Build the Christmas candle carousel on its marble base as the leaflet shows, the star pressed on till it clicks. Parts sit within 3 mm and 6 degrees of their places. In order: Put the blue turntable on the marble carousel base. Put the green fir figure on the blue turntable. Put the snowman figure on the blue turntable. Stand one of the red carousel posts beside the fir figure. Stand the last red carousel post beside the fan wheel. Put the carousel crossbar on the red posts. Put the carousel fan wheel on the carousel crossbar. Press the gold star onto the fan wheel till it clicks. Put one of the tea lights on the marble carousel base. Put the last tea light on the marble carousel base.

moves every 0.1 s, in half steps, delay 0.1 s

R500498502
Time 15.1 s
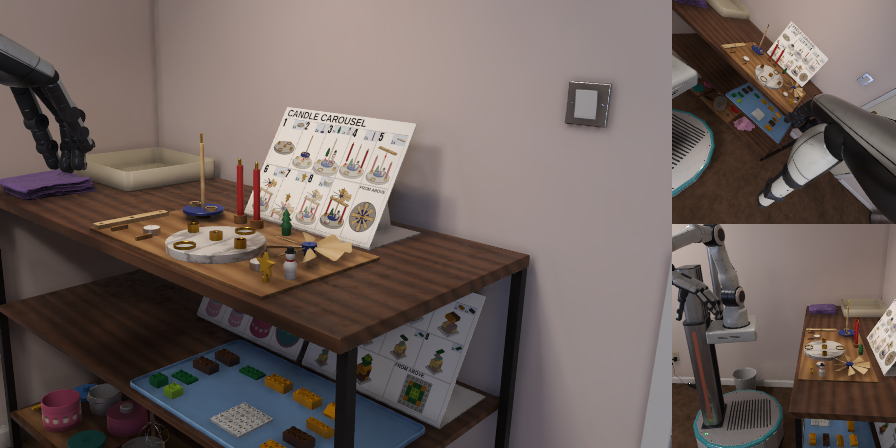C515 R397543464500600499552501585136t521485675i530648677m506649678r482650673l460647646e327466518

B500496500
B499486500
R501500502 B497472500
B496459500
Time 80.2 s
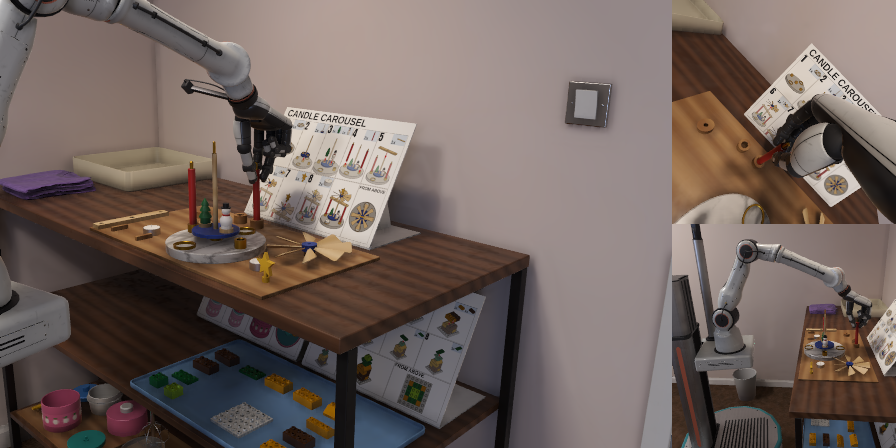C515 R458579645502600504544495590007t521549677i534580678m509576679r486557594l470555585e380485538

Rt502515495i499493497m499494496l501501496
Rt501513496r500500496l501501496
Ri498492498r500500496l501501496
Rm500497499r500500496
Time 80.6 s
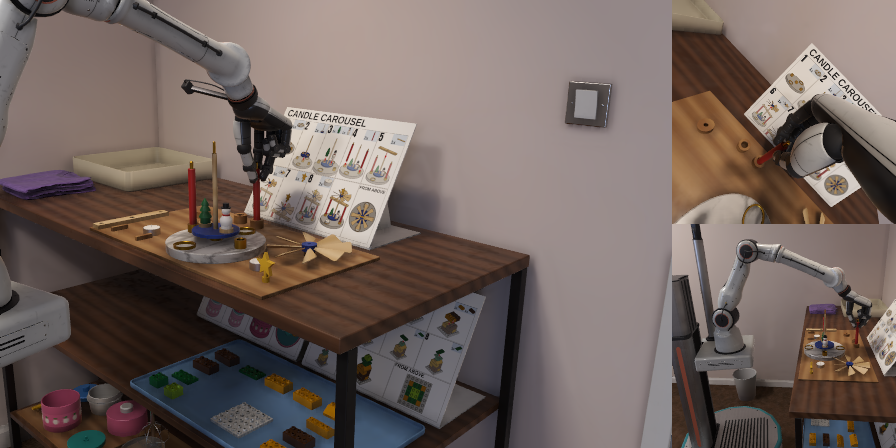C515 R458579645502600504544495590003t522553675i534581678m508574676r486557590l470556580e380485538

Rt501507498i498493498m501499500r499501496l500501497
R499494498r499501496l500501497
R499480498r500501496l500501497
R499466496r500501496l500501497
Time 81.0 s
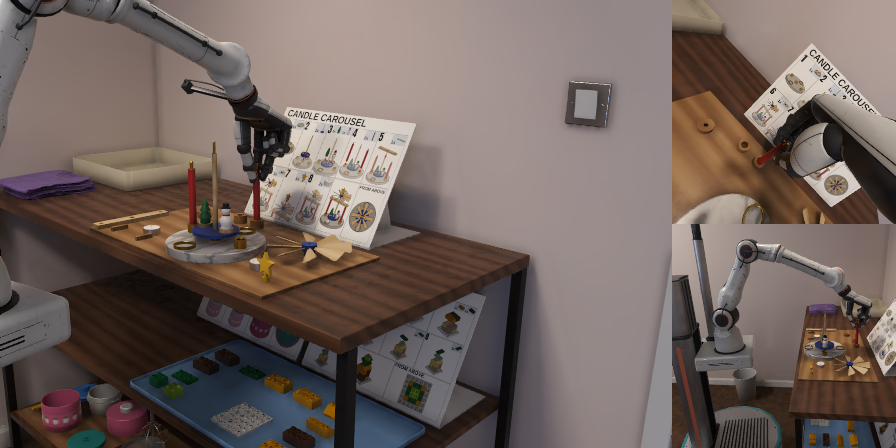C515 R458579645502600504544495590004t522552676i534581678m509573676r486558585l470558576e380485538

R500462490500502500500
R499464477500504500500t500509497r499502498l500501498
R499468452500506500500m500499500r499502498
R499474426500506500500i499492497l500501499
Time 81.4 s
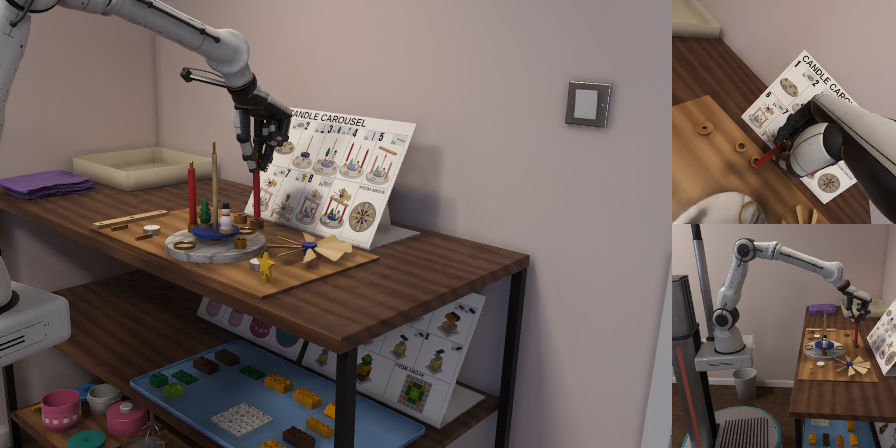C515 R458572643503600505545495589004t522552676i534581678m509573676r486559581l469559573e378483535

R499480409500506500500t500510497r500502499
R499484399500508502500t501511497i498491497
R498488395500508502500t501512496m500498499
R498490395500510502500t501513496i497491497m500497499
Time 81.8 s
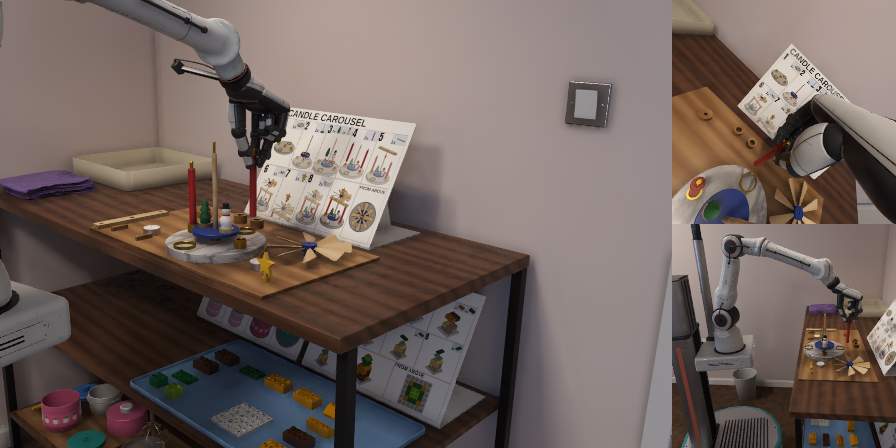C515 R458567624503600506550494586003t521552676i534580678m509574677r486561580l469560572e369478524

R496492394498518501500
R495494400498524501500
R490500411496524501500
R488506427496518501500
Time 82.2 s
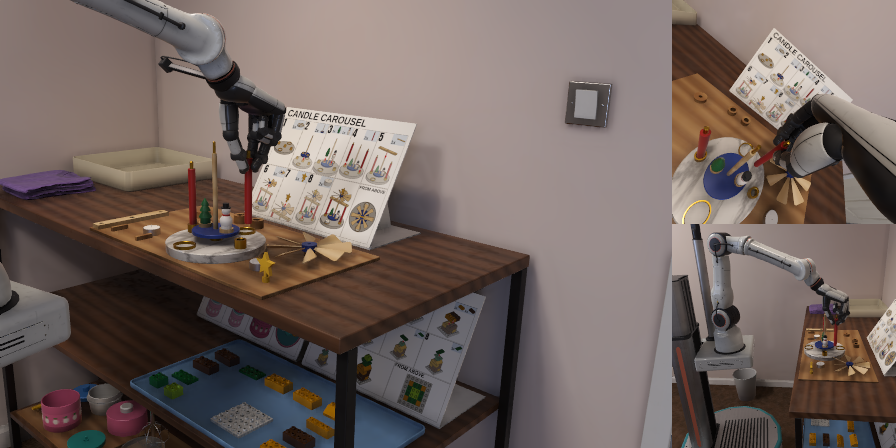C515 R458565602504600507561493579003t522553676i534581678m509573677r486561580l469560572e358476512

R488510448496510501500
R490510465496506501500
R493504484
hold
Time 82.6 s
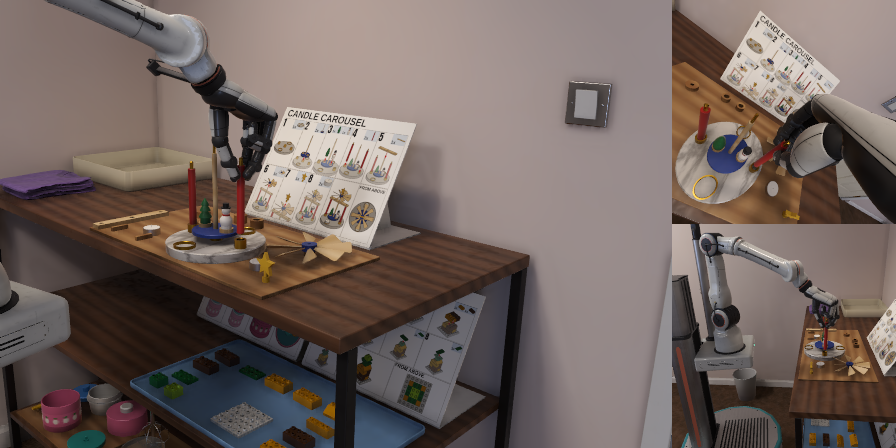C515 R455567590504600505568494573003t522553676i534581678m509573677r486561580l469560572e350476507

R500500500
hold
Ri498489496m500498499
hold
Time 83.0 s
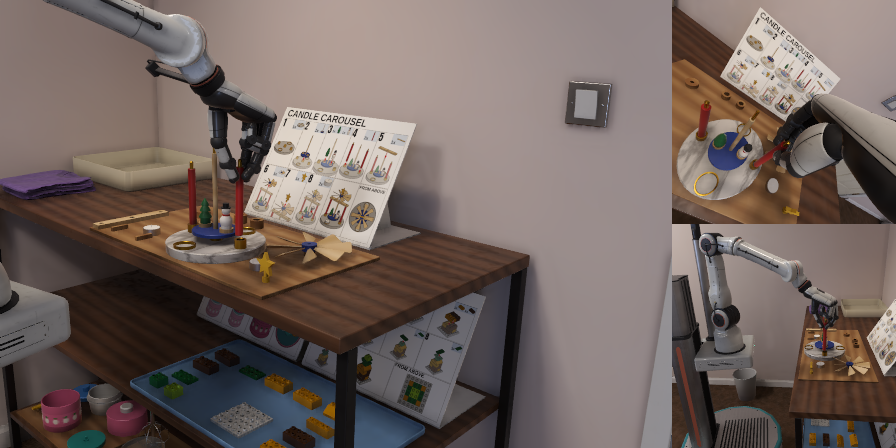C515 R455568589504600504568495573003t522553676i534581678m509573677r486561580l469560572e350476507

R500500500
R500504500502500499500
R500508500
R500508498502500499500
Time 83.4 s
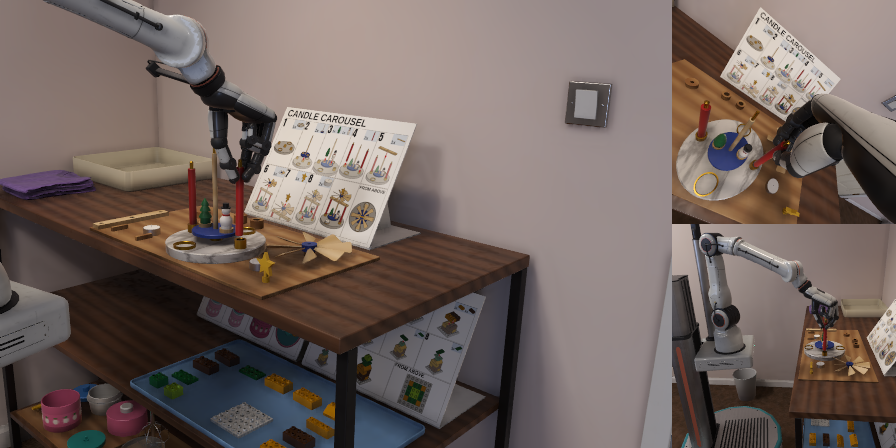C515 R455568589504600505568494573003t521553676i534580678m509574677r486561580l469560572e350476507

R500508498
R500510498
R500510500
R500508500
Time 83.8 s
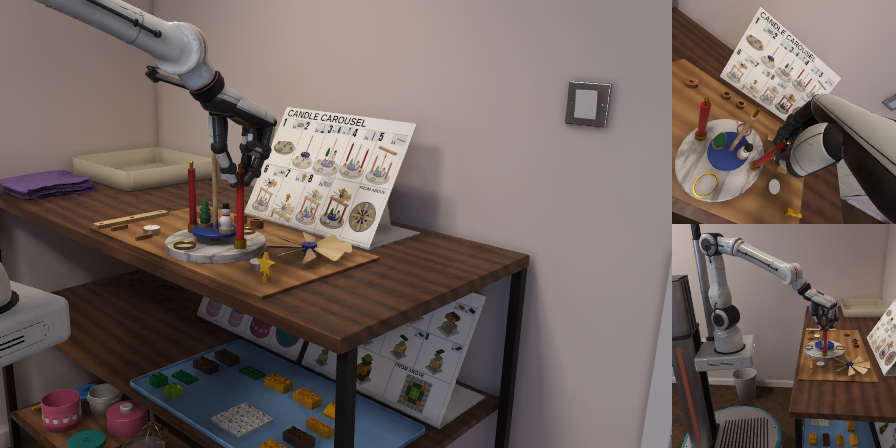C515 R456570589504600506568493573003t521553676i534580678m509574677r486561580l469560572e350476508

R498508500m500499500
R499510498
R500510500
R500508500
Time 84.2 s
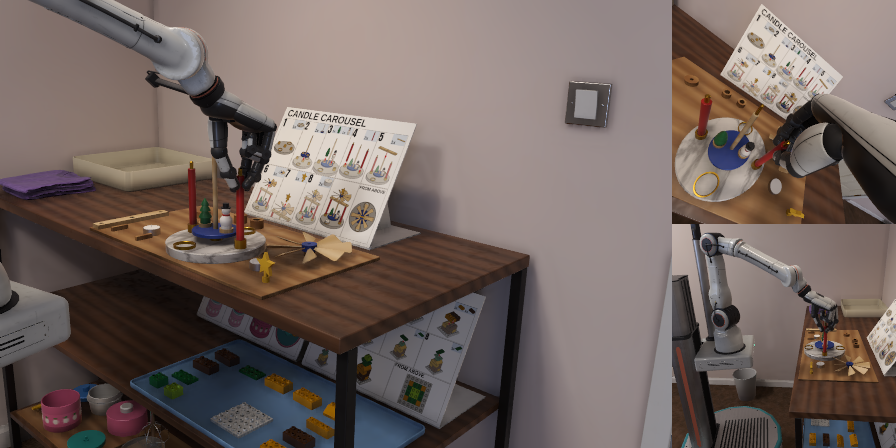C515 R455572589504600505568493573003t521553676i534580678m509574677r486561580l469560572e351476508

R500506500
hold
hold
hold
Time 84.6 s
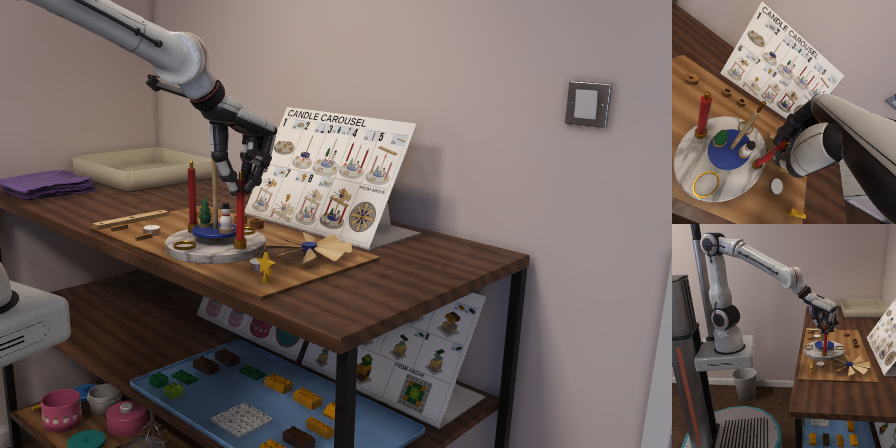C515 R456574589504600505568493573003t521553676i534580678m509574677r486561580l469560572e352476508

Rt501506498i499494498m500499500
Rt500501500i500499500m500499500
Rt500499500i500501500m500501500
Rt500499500i500502500m500502500
Rt500498500i499502500m500503500
Rt500497500i499502500m500504500
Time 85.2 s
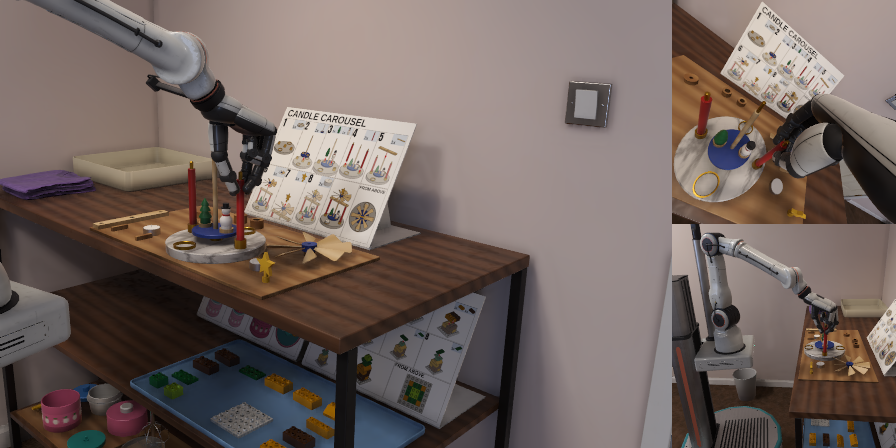C515 R456574589504600506568493573006t522551676i535583678m509574677r486561580l469560572e352476508

Rt500491500i500508499m500515500r500497504l501498504
Rt500490500i500509499m500516500r500498504l500498504
Rt500493501i500507500m500512501r500497509l501497508
Rt500498501r500498507l500499505
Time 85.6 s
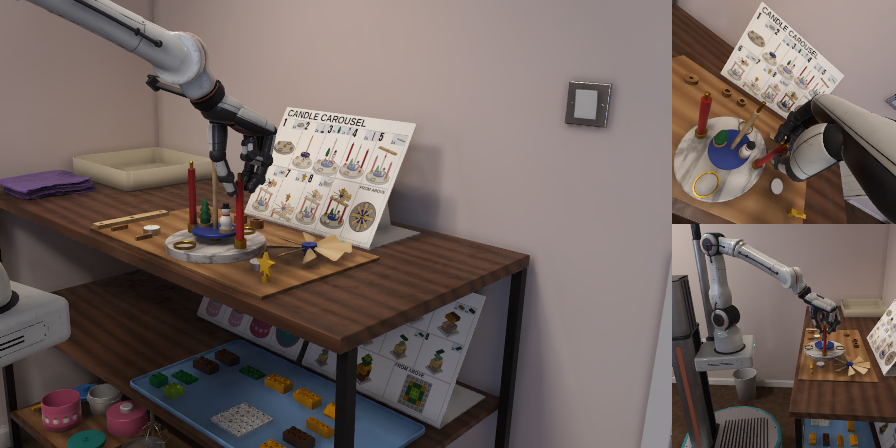C515 R456574589504600506568493573024t521543676i534589678m509588677r486559583l469558575e352476508

Rr500500505l501500505
Rr500500503l501500502
Rr500500503l501500502
Rr500500503l500500502
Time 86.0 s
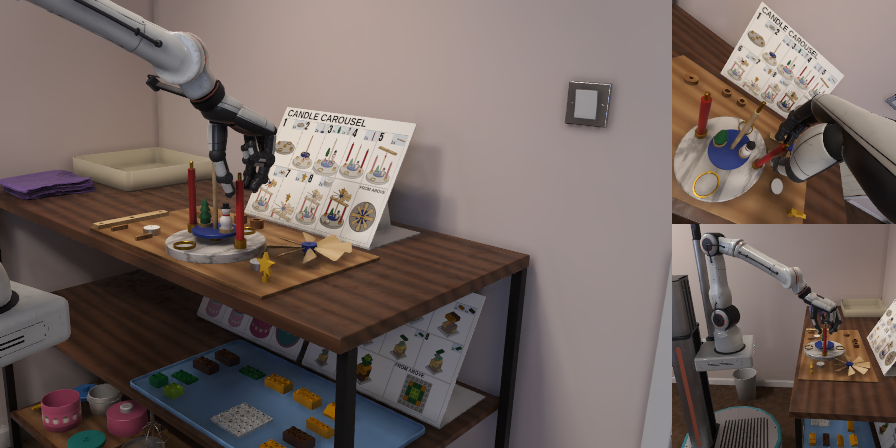C515 R456574589504600506568493573030t521541677i534592678m509592678r486558590l469557581e352476508

Rr500500503l500500502
R499490498r500499502l500499502
R497474497r500499501
R497456497l501499501
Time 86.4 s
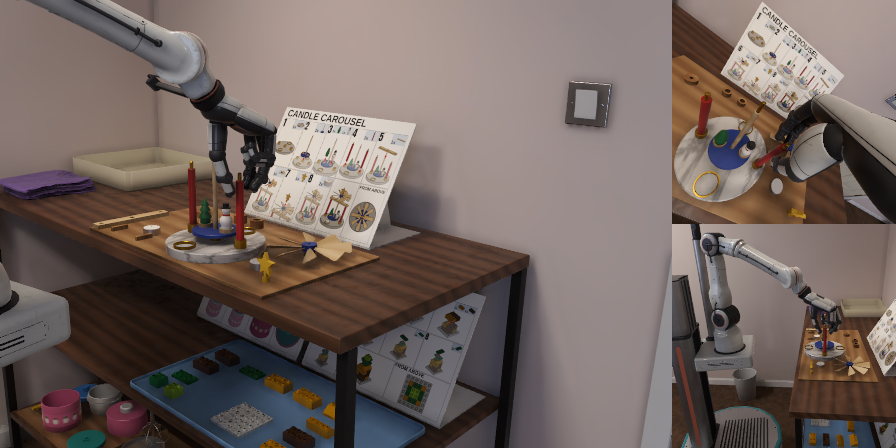C515 R456573589504600506568493573030t521541677i534592678m509592678r486558594l469556584e351476508

R499446498
R499448496
R499462496
R499478498
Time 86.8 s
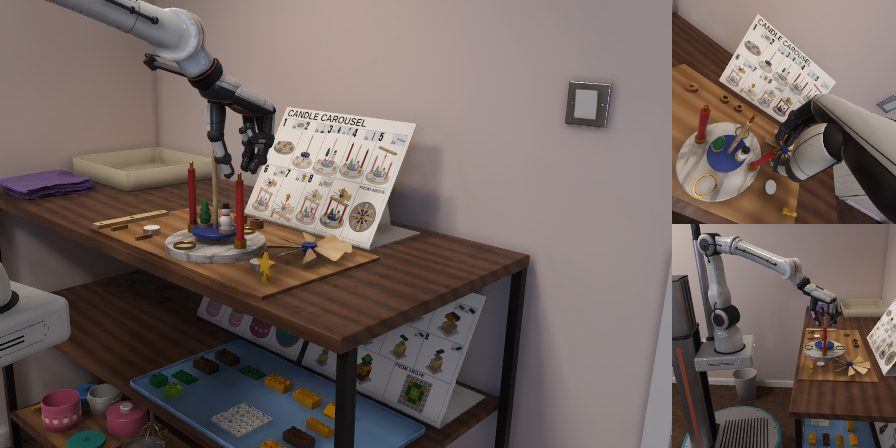C515 R455563589505600506568493573030t521541677i534592678m509592678r486557594l470555585e348476506

R500490500
hold
hold
hold
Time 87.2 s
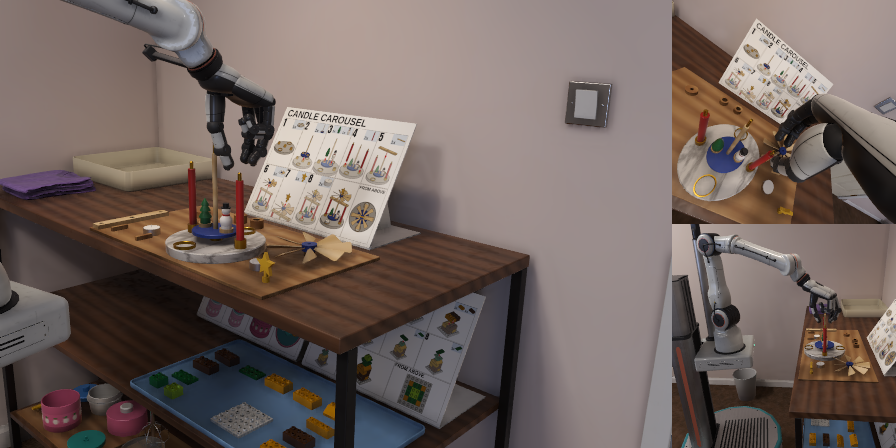C515 R455560589505600506568493573030t521541677i534592678m509592678r486557594l470555585e347476506

hold
hold
R500500500
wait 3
Rt500498500i500503501
Rt499486502i498516503m499489492
Rt500467503i497536503m498474467
Rt500455500i493544499m499471444
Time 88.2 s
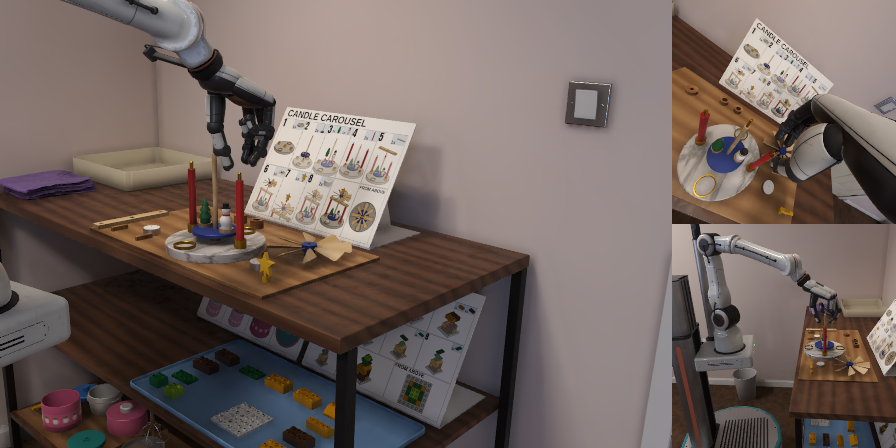C515 R455560589504600506568493573034t521538677i534597680m509589676r486557594l470555585e347476506

Rt501463498i491535496m501484448
Rt501474495i492522495m502495466
Rt500487497i494510497m501498486
Rm500499492
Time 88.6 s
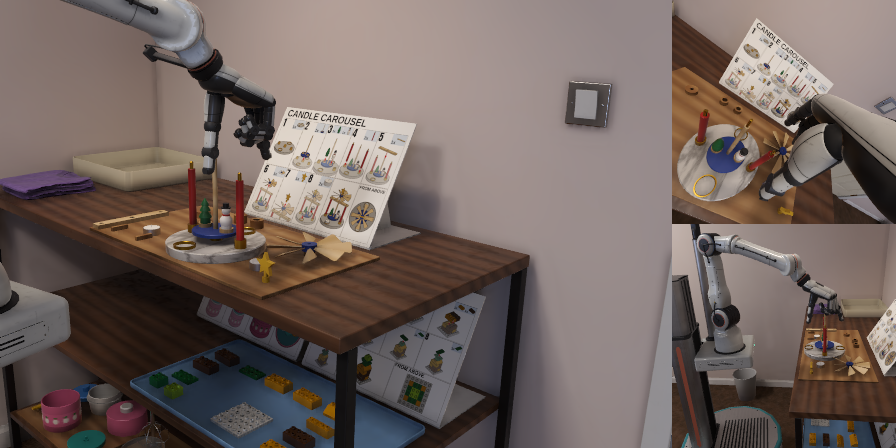C515 R455560589504600506568493573092t522490677i524645678m509562615r486557594l470555585e347476506

Rm500501495
R494496501500502500500t500509501i500494502m500502496
R485490501500508500500t500515502i500488502
R479482503500514500500t500515501i500484502
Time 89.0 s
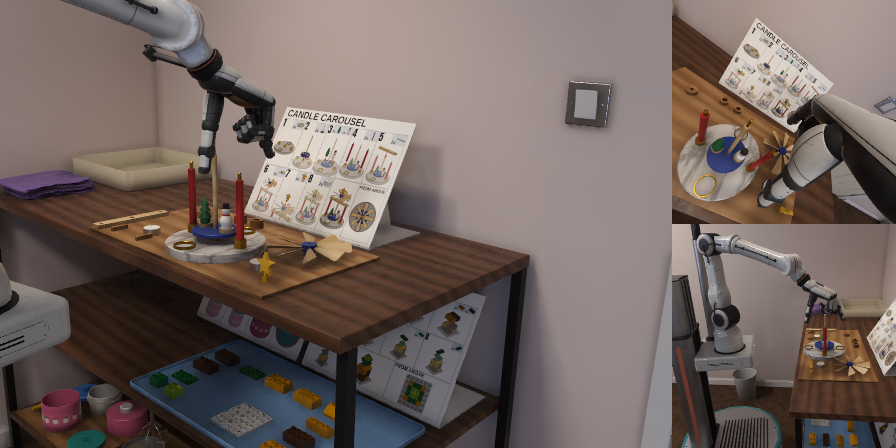C515 R455560589504600506569493572097t521486676i521648676m509562606r486557594l470555585e347476506

R472476508498520501500t500512500i500488500
R468476515498524501500t500510499i500490499
R466478521498526501500t500512500i500490500
R465482529497528503500t500513500i500489500
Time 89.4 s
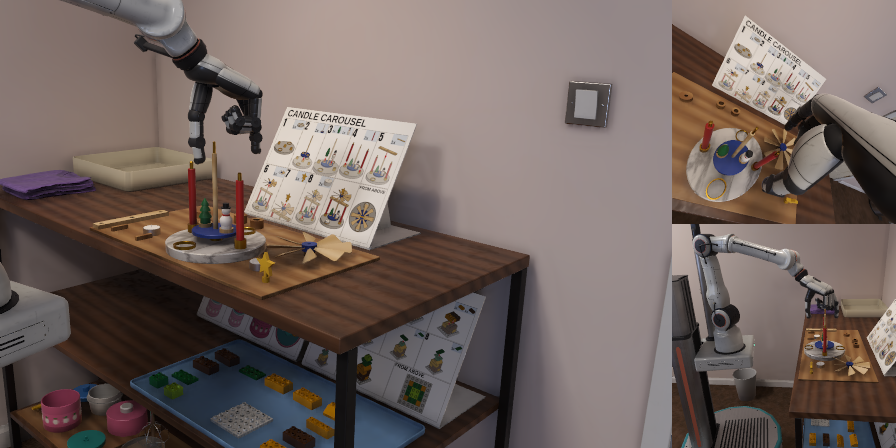C515 R449556590504600505579494562070t521505677i521629678m509562605r486557594l470555585e343477501

R463490537497528503500t500512499i500488500
R460500546497530503500t500510496i500489497
R457512554497532503500t500508492i500488488
R453522561499534504500t501509485i502488480
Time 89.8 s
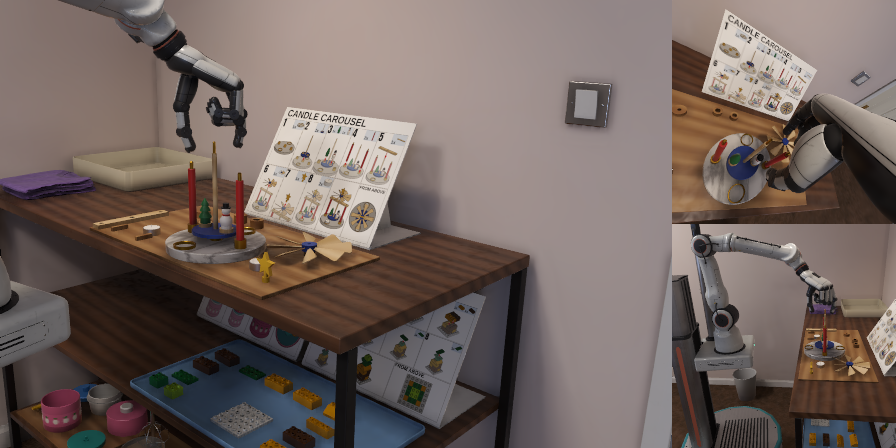C515 R441553598503600503590496543047t522520675i521614677m509562605r486557594l470555585e345477499

R452530565499534504500t501507485i502490482
R448540566499534504500t501503491i502492490
R445546567499534504500t501506493i500497498
R443550567499534504500i500497500
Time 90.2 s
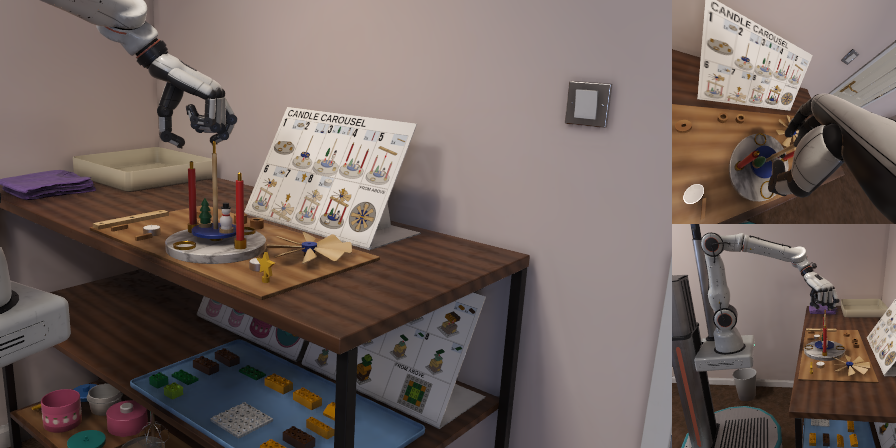C515 R430560612502600502598498518030t523530659i524599657m509562605r486557594l470555585e353476509

R441554566499534504500
R440558564500534502500
R440558562500534502500t500501500
R438560562500534502500t500501500
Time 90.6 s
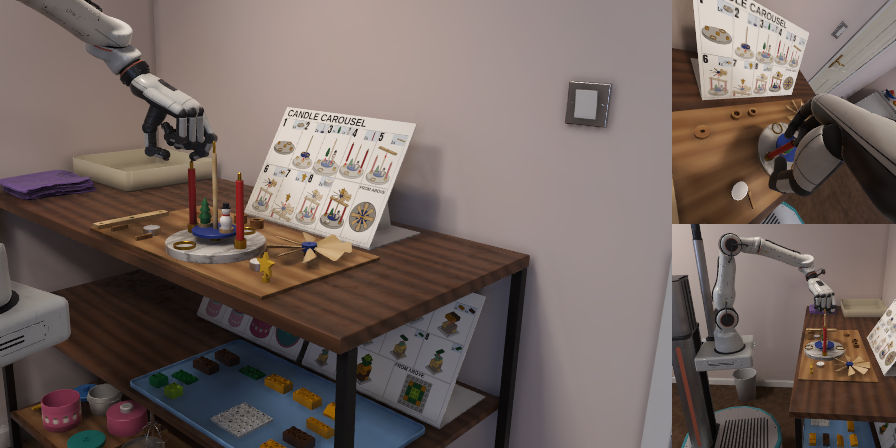C515 R417571626501600501600499491023t524535655i524597657m509562605r486557594l470555585e358478528

R439560558500534502500i500499500
R438562555500534502500t500502500
R436562553500534502500
R437562549500534502500
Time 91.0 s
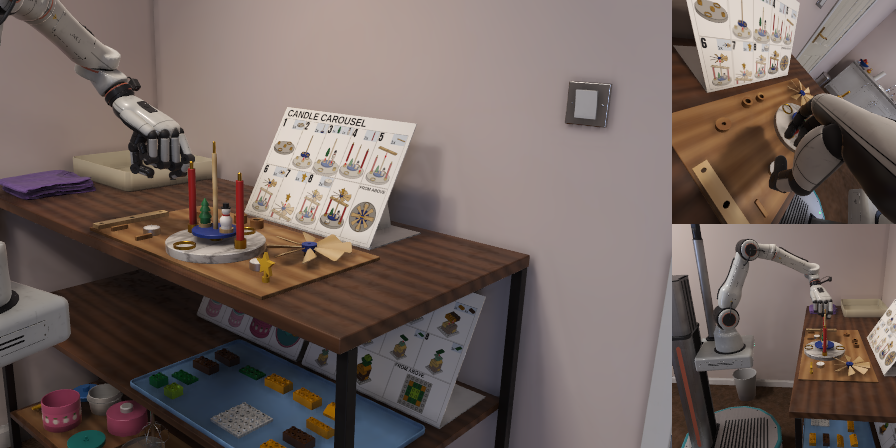C515 R403584640502600500593498464022t523536655i524596657m509562605r486557594l470555585e358486550

R439560543501532504500
R440560535501530504500
R449552525501526502500
R460542513501522502500
